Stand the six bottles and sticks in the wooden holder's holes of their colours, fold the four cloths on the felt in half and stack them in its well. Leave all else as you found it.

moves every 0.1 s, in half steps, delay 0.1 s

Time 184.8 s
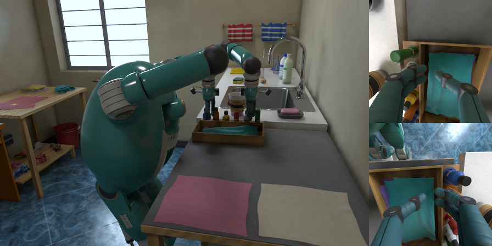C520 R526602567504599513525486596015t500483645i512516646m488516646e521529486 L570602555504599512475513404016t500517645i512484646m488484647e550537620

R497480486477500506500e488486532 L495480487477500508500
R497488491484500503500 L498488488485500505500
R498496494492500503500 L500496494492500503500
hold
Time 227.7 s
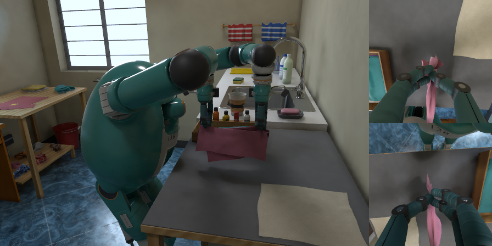C520 R516587489500600500526500597000t500498643i512509644m488506646e501526417 L561587479500600500474500403000t500505643i512498647m488492643e556536553

R510516499 L513516500
R511516501 L513516500
R511518501 L511516501
R511518502 L511518502
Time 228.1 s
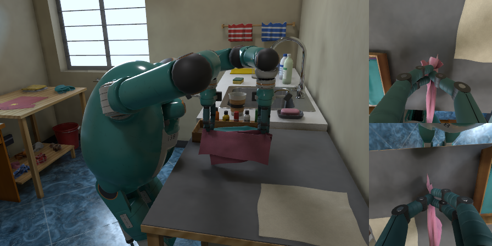C520 R518590489500600500526500597000t500498643i512509644m488506646e502528417 L564590479500600500474500403000t500505643i512498647m488492643e557538553

R511520507 L513520506
R512520511 L512520511
R513522514 L513522514
R512522517 L512522517
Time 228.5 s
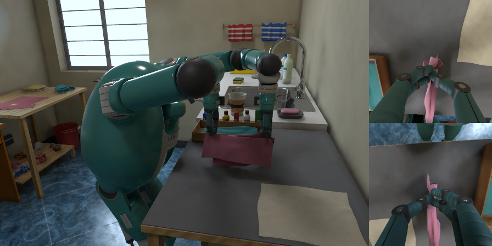C520 R521595491500600500526500597000t500498643i512509644m488506646e505531419 L567595481500600500475500403000t500505643i512498647m488492643e558541555

R511524520 L513524519
R512524521 L513522521
R512524521 L512524521
R509522520 L509524520
